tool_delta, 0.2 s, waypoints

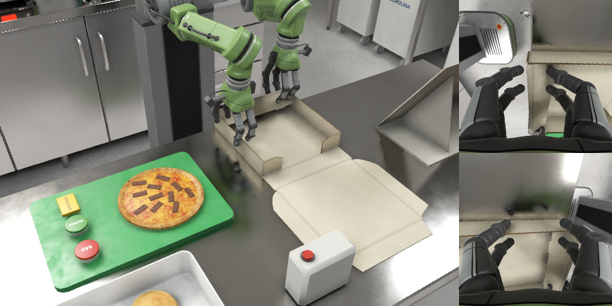R 7 730 1000, -8 99 14, -54 -16 82, 80, tips 19 -48 147, 18 48 147, -18 49 146, -18 -48 147. L 143 728 1166, -9 99 -7, 49 -2 -87, 35, tips 18 24 145, 18 -27 147, -18 -27 146, -18 27 147. Base. Camera 780, 0 63 77, 100 0 0

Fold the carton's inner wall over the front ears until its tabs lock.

R500500501501500500504t500498499i500501500m500500500r500499500 L503495523501500500498t500502502i500504500m500503500r500496500 B500500500
